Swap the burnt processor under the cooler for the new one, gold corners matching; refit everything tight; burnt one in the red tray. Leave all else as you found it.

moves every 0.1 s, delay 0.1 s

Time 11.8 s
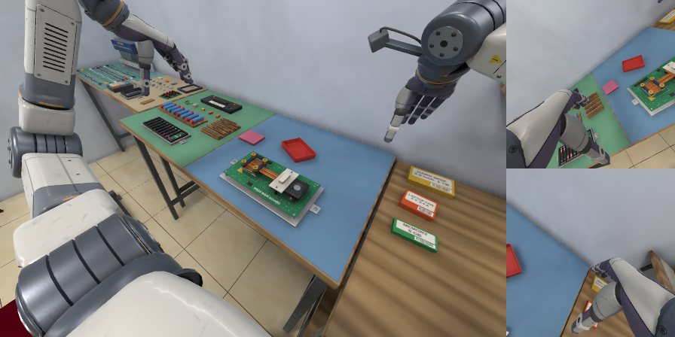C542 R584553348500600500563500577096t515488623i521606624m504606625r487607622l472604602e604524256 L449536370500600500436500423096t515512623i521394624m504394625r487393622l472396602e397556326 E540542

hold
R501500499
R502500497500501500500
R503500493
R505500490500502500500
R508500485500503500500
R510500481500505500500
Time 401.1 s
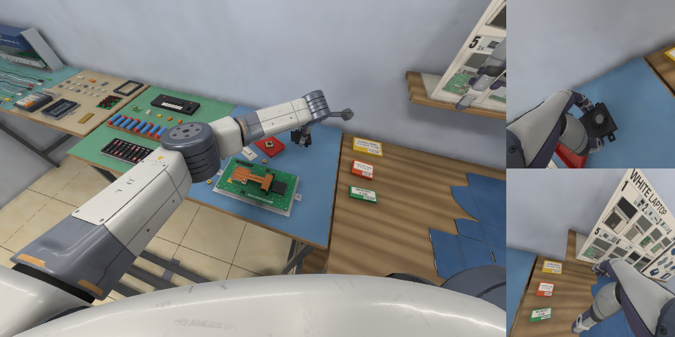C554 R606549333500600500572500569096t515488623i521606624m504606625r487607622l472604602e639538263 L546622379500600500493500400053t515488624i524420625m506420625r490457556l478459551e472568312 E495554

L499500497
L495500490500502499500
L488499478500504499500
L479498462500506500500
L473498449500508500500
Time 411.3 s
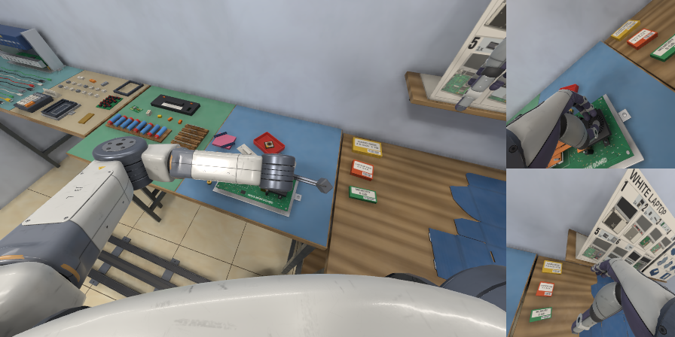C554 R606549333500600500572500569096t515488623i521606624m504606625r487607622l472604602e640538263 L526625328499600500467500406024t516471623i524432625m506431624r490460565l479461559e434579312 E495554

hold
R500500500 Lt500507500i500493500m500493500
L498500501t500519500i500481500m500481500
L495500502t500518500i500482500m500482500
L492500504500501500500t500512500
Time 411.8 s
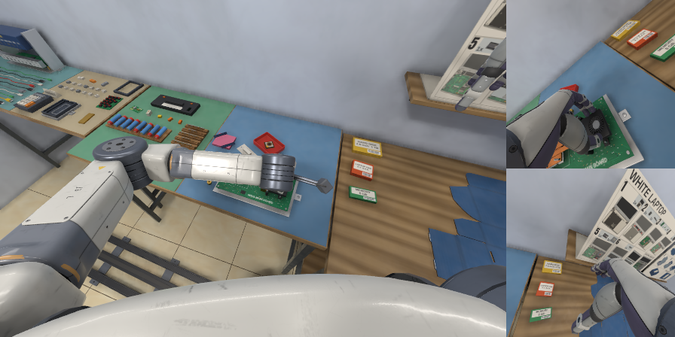C554 R606549333500600500572500569096t515488623i521606624m504606625r487607622l472604602e640538263 L526625329499600500467500406050t515485624i524420626m507420625r490460566l479461560e434579312 E495554

L490500505
L492500505
L495500503
L498500501499501499500
hold
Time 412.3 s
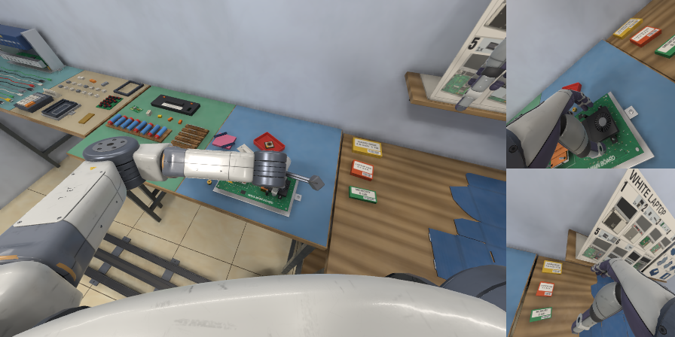C554 R606549333500600500572500569096t515488623i521606624m504606625r487607622l472604602e640538263 L522625330499600500466500406073t515498624i524409625m507409625r490460566l479461560e430578312 E495554

L500501500500500500500
hold
L500500500
hold
hold
hold
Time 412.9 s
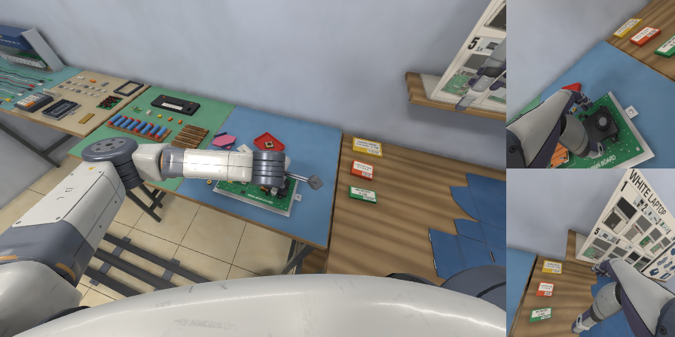C554 R606549333500600500572500569096t515488623i521606624m504606625r487607622l472604602e640538263 L522625330500600500466500406073t515498624i524409625m507409625r490460566l479461560e429578312 E495554

hold
L500501500
L500503500
L500506500
L500509500
L500511500
L500509500
L500506500
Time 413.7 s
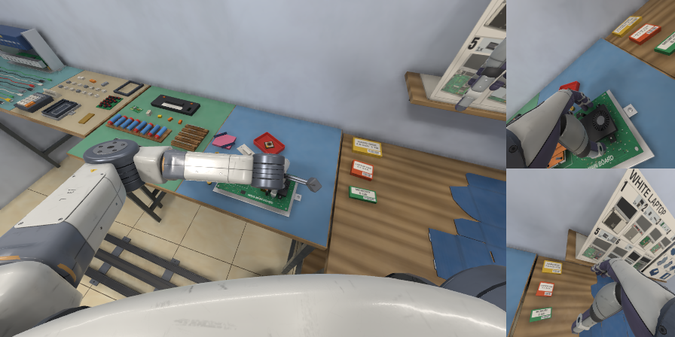C554 R606549333500600500572500569096t515488623i521606624m504606625r487607622l472604602e640538263 L522628330500600500466500406073t515498624i524409625m507409625r490460566l479461560e429580311 E495554

hold
hold
Lt500496500i500502500m500502500
Lt500494500i500505500m500505500
Lt500494500i500505500
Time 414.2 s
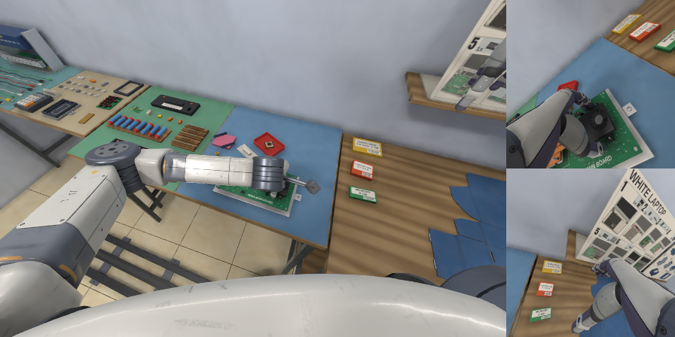C554 R606549333500600500572500569096t515488623i521606624m504606625r487607622l472604602e640538263 L522630330500600500466500406070t515496624i524410625m507410625r490460566l479461560e429581311 E495554

Lt500494500i500505500m500505500
Lt500495500i500505500m500505500
Lt500500501i500505500m500505500
Lt500501500i500505500m500505500
Lt500499500i500501500m500501500
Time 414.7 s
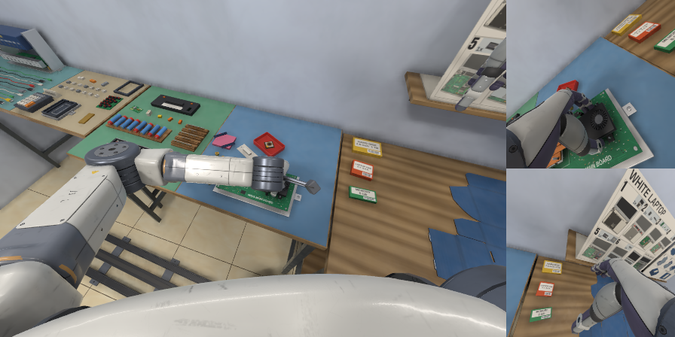C554 R606549333500600500572500569096t515488623i521606624m504606625r487607622l472604602e640538263 L522629330500600500466500406058t515491625i524418625m507418625r490460566l479461560e429581311 E495554

Lt501483499i499506500m500506499r500500499l500500498
Lt502468495i499513499m499513497r500500497
Lt503461491i499518497m499517495l501500497
Lr500500497
L500500501t503462490i498520496m500520495r500500497l501499498
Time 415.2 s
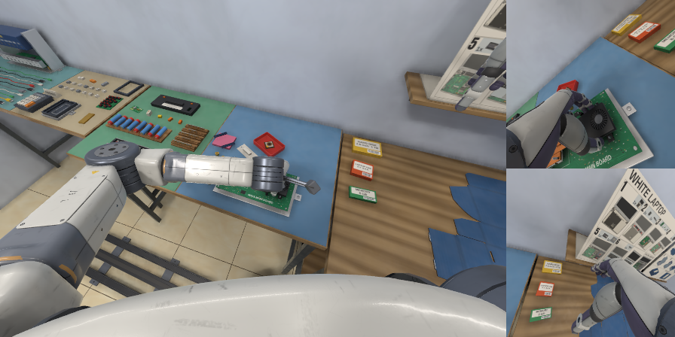C554 R606549333500600500572500569096t515488623i521606624m504606625r487607622l472604602e640538263 L522630330500600500465500406054t515488625i524419626m506419625r490460563l479461557e429581311 E495554

Lr500500497l501499498
Lm499519495r500500497l500500498
Lt503461490r500500497l500500498
hold
L500498501r500499498l500499498
L500497501
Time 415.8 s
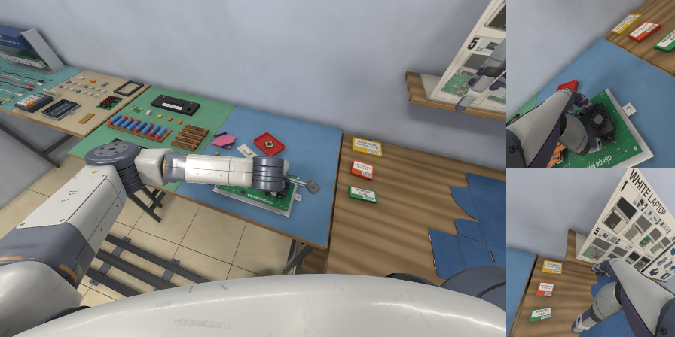C554 R606549333500600500572500569096t515488623i521606624m504606625r487607622l472604602e640538263 L522629330500600500465500406053t515489625i523420625m506420625r490460558l479460553e429581311 E495554

hold
Lr500499499l500499498
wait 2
L500499500r499499499
L500500500t502470494i499515498m500514497
Lt501490499i500505499m500505499r500499500
Lt500501500i500499500m500499500r501501501
L500501500t500503500i500497500m500497500
Lt500504500i500495500m500495500
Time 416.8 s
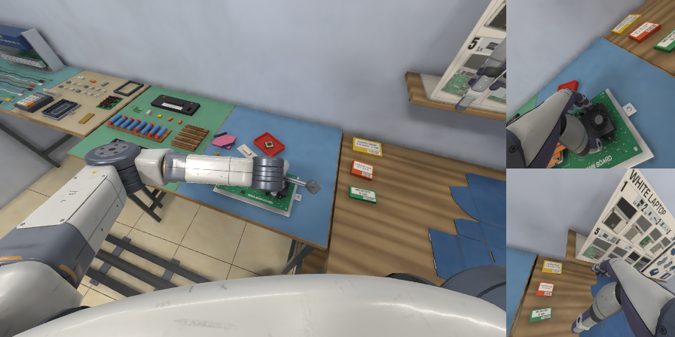C554 R606549333500600500572500569096t515488623i521606624m504606625r487607622l472604602e640538263 L522630330500600500465500406056t515490624i524419625m506419625r490458556l478458551e429581311 E495554

Lt500510499i500489500m500489500r500501502l501502502
L500500500t500507500i500493500m500493500r499501506l501502505
Lt500503500m500497500l500501504
L500499500t500498500l499499504
L500496500r500500502l500501504
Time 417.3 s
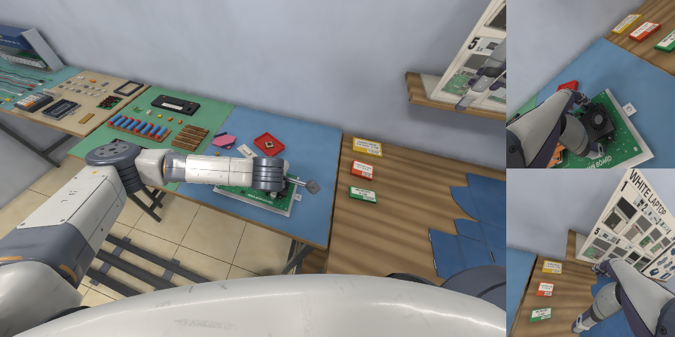C554 R606549333500600500572500569096t515488623i521606624m504606625r487607622l472604602e640538263 L522630330500600500466500406075t515499624i524409625m506409625r490460562l479460555e429581310 E495554

L500492500r500500502
L500485500r500500502l501501503
L500481500r500500502e500487505
L500482500
L500487500
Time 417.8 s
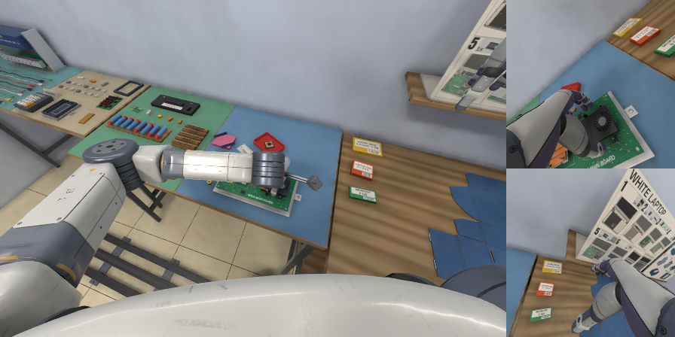C554 R606549333500600500572500569096t515488623i521606624m504606625r487607622l472604602e640538263 L522625330500600500465500406072t515497624i524410625m506410625r490460565l479461560e429578312 E495554

L500493500
hold
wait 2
Lm500501500
Lt500504501i498495501m499513497
Lt500509500i495490500m498534482
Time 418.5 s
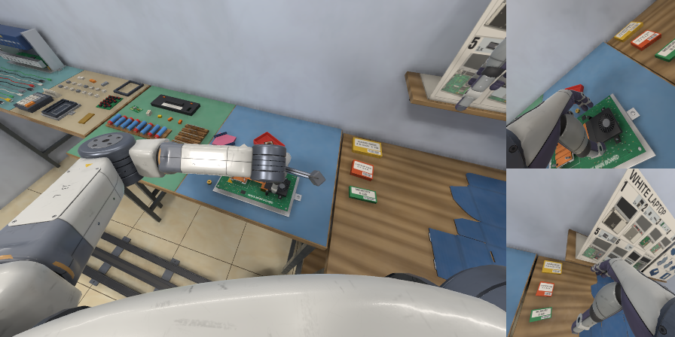C554 R606549333500600500572500569096t515488623i521606624m504606625r487607622l472604602e640538263 L522621331500600500465500406072t515497624i524410625m506410625r490460566l479461560e429576312 E495554

Lt501512499i493488498m499540463
Lt501511498i494491497m501529456
Lt500507499i496495499
Lm501503487
Lm501501496
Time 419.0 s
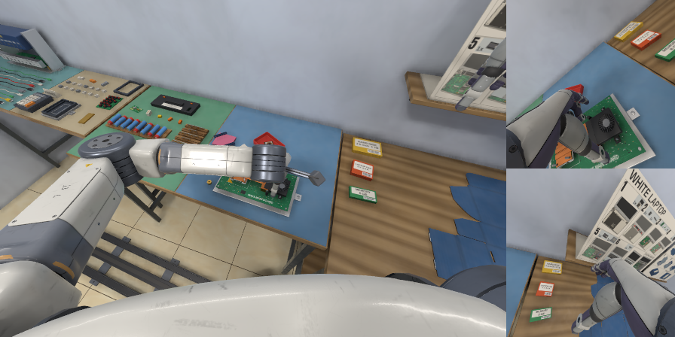C554 R606549333500600500572500569096t515488623i521606624m504606625r487607622l472604602e640538263 L522621331500600500466500406071t515512623i516395623m506456578r490460566l479461560e429576312 E495554

hold
Lm500500499
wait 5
L495500506500503500500t500494502i500506502
L488500513500506500500t500486502i500516502
L477500526500511500500t500486501
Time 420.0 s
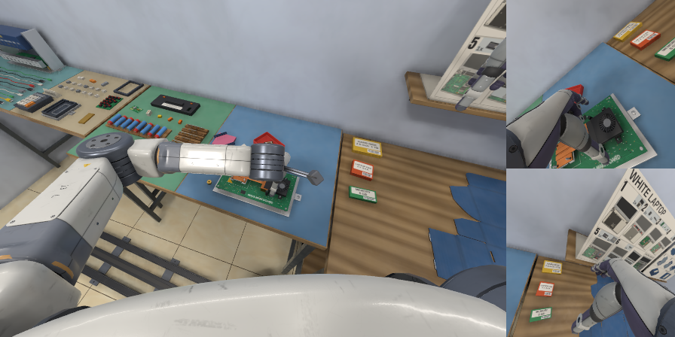C554 R606549333500600500572500569096t515488623i521606624m504606625r487607622l472604602e639538263 L520621332500600500463500407066t515509624i515399625m506456574r490460566l479461560e428576312 E495554

L468500536501516499500t500490500i500504500
L460499545501519499500t500499499i500502499
L458499547501521499500i500500499e457482487
L458500547501521499500t500491500i500510500m500500499r500500499l500500499
L458503547501521499500t500498500i500501500m500500501r500500501l500500499
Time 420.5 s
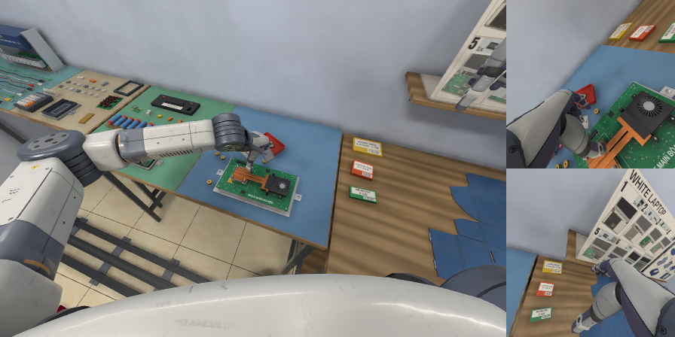C554 R606549333500600500572500569096t515488623i521606624m504606625r487607622l472604602e640538263 L504621351500600501438501422049t515498624i515410625m506456574r490460566l479461560e410571308 E495554

L458506547501521499500i500499500m500500501r500500501l501500500
L458508548501521499500i500496500l500500501
L459511546501520499500
L463512541501519499500
L473511530501515499500
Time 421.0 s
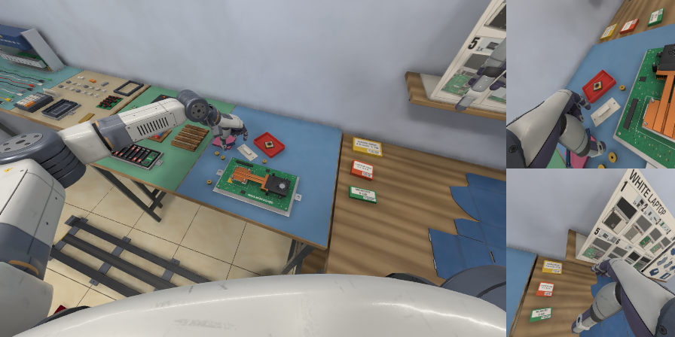C554 R606549333500600500572500569096t515488623i521606624m504606625r487607622l472604602e640538263 L483624374503600501415503447047t515495624i515411625m506456575r490460566l478461560e403568304 E495554

L483507519501510500500
L492503509500505500500
hold
hold
hold
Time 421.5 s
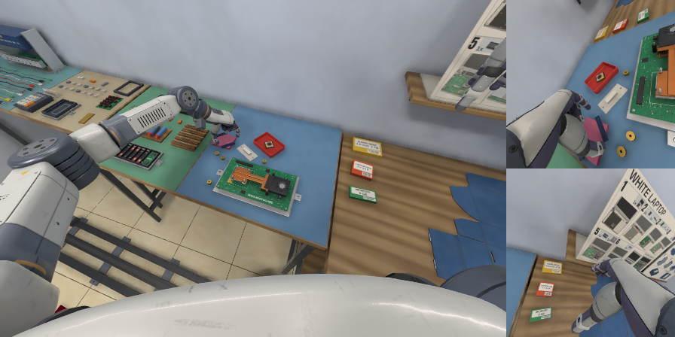C554 R606549333500600500572500569096t515488623i521606624m504606625r487607622l472604602e639538263 L477627381504600501409504458047t515496624i515411625m506456575r490460567l478461560e407572306 E495554

L500503500501500501500
L500506500
L500510500
L500513500
L500515500
L500515500
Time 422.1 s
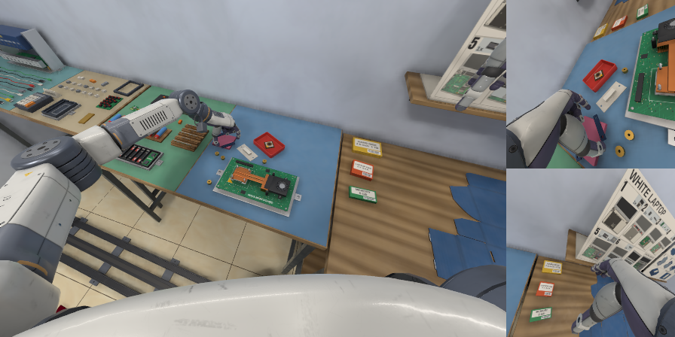C554 R606549333500600500572500569096t515488623i521606624m504606625r487607622l472604602e640538263 L477630381503600502409503458047t515496624i515411625m506456575r490460567l478461560e407573305 E495554

L499511500501500500500
L499507500
L500503500
hold
hold
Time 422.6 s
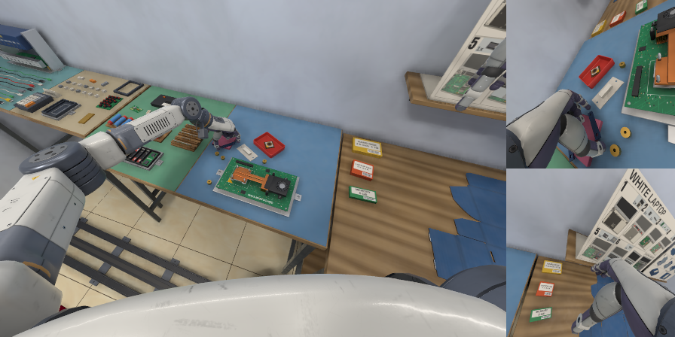C554 R606549333500600500572500569096t515488623i521606624m504606625r487607622l472604602e640538263 L477635381503600503409504458047t515496624i515411625m506456575r490460567l478461560e408576305 E495554

Lt500495500i500505500
hold
Li500505500
Lt500496500i500505500
Lt500496500i500505500
Lt500496500i500505500
Lt500498500i500503500m500500499r500500499l501500499
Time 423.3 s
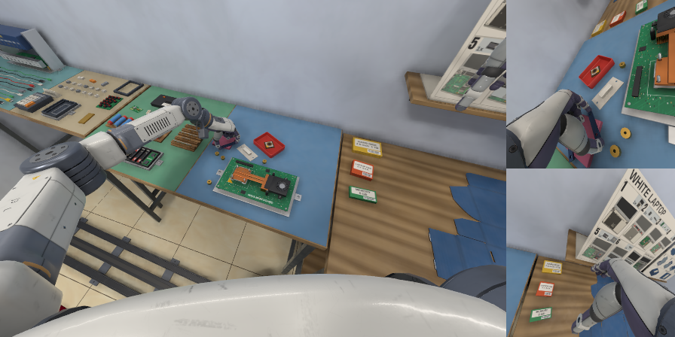C554 R606549333500600500572500569096t515488623i521606624m504606625r487607622l472604602e640538263 L477635381503600502409504458036t515489624i515419625m506456575r490460566l478461560e408576305 E495554

Lt501491499i501509499m500500497r500500498l501500498
Lt501484498i502516498r500500497l501500497
Lt501482498i502518498m500500497r500500497
Lt501481498i502520497m500500497r500500497l501500497
L500498500m500500497r500500497
L500494500i501519497m500500497r500500497l500500498
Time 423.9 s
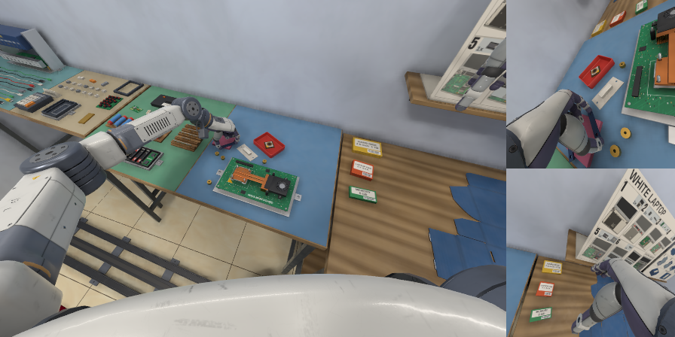C554 R606549333500600500572500569096t515488623i521606624m504606625r487607622l472604602e640538263 L477635381503600502409504458034t515488624i516421625m506456570r490460562l479461556e408576305 E495554

L500488500t501480497m500500497r500500497l500500498
L500485500e497490502
L500486500m500500497r500499497l500499498e497489502
L500490500
L500495500m500500497l500499498
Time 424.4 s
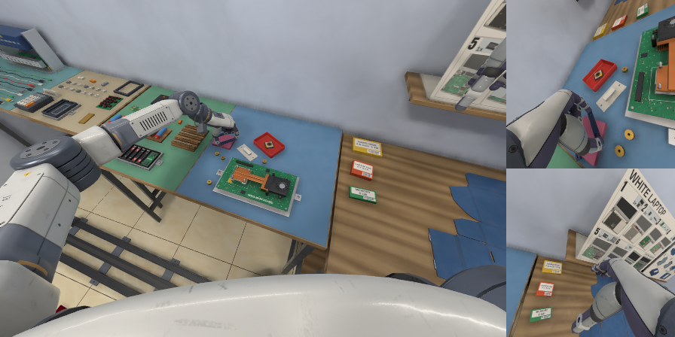C554 R606549333500600500572500569096t515488623i521606624m504606625r487607622l472604602e640538263 L477630381503600503409504458034t515488624i515421625m506456565r490460558l479460553e407573305 E495554

hold
Lm500499498r500499499l500499499
hold
hold
L504498492500496500500r499498499l500499500
L508495483500491501500
